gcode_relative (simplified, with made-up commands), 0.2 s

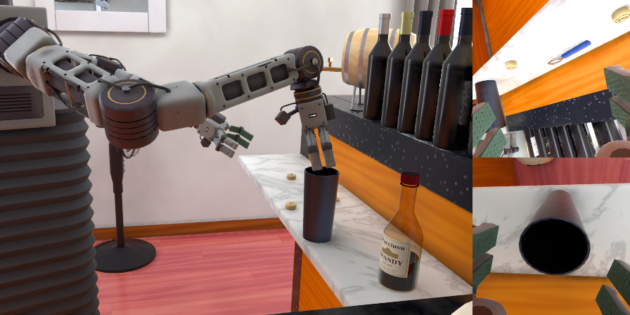R 621 -626 1004, 21 -17 -96, 62 79 -1, 112. L 648 -228 948, 53 -73 -43, 81 58 1, 112. Camera -88 -1406 1290, 50 83 -26, 86 -51 2

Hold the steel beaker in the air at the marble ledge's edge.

T1 G91 G1 X-1.4 Y0.0 Z-25.2
